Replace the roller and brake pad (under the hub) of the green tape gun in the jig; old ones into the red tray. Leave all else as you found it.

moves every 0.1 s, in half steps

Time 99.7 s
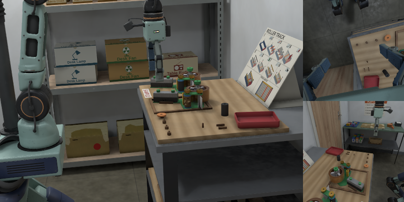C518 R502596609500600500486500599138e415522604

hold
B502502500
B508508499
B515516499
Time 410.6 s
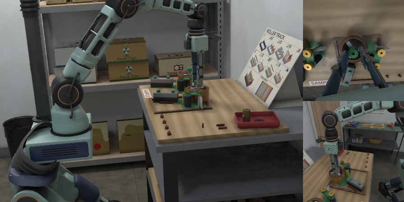C518 R545625701500600500530500405035e475540649

hold
hold
hold
hold
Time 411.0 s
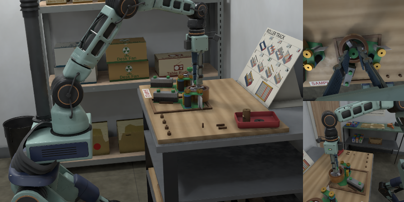C518 R545625701500600500530500405026e476540649

hold
hold
hold
R500500500500532500500
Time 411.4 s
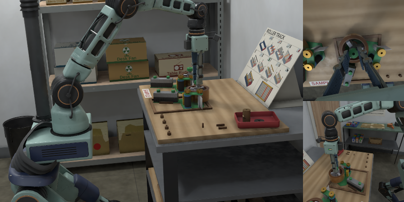C518 R545625701500600500530500405026e476540649

R500500500500578500500
R498500500500604500500
R498500500502610500500
R498500500500612500500
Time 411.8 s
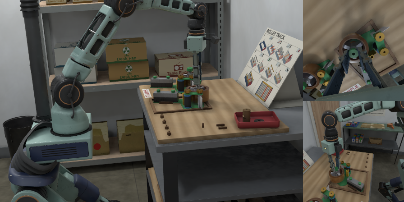C518 R545626701500600500462500407026e473539652

R500500500500610500500
R500500500500610500500
R500500500502610500500
R500502500502612500500
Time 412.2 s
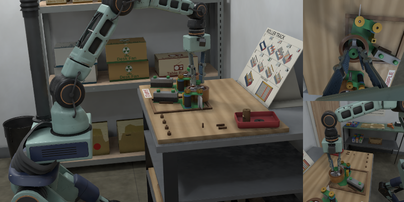C518 R544626701500600500406500466026e471538655

R500502500500612500500e487498522
R500502500500612500500
R500502500500610500500
R500502500500610500500
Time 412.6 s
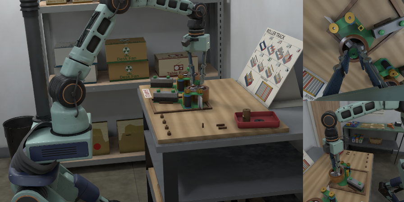C518 R544626701500600500412500547026e469538660

R500502500500612500500
R500502500500614500500
R500502500502612502500
R500502500502610502500
